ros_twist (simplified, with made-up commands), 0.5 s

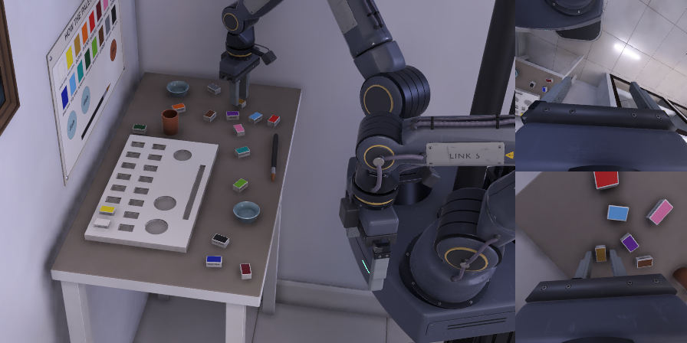R 305 -591 27, 0 0 -100, 69 73 0, 32. L 260 240 270, 0 0 -100, 0 100 0, 110. Base. Camera 643 1154 1209, -17 -76 -62, -98 20 3

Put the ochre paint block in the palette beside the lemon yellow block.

right_twist: {linear: {x: 0.000, y: 0.001, z: -0.012}, angular: {x: 0.00, y: 0.00, z: 0.00}}
right_gripper: {position: 0.000}
left_twist: {linear: {x: 0.000, y: 0.000, z: 0.000}, angular: {x: 0.00, y: 0.00, z: 0.00}}
left_gripper: {position: 0.110}
cmd_vel: {linear: {x: 0.000, y: 0.000}, angular: {z: 0.000}}
